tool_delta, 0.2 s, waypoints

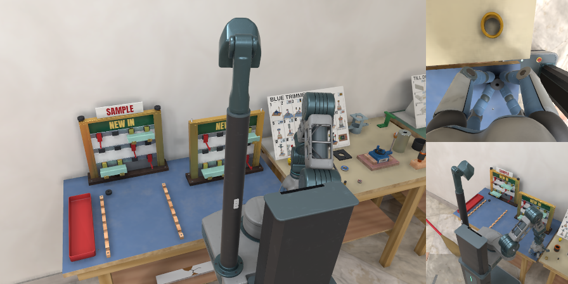R 367 1078 1151, 1 100 0, -50 0 -86, 21, tips 0 -19 156, 20 0 156, 0 21 156, -20 0 156. Base. Camera 1096, 1 55 83, 100 -2 0

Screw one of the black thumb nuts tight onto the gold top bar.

R500500494500500500486t500516491i472500484m500473484r527500483 B500500500
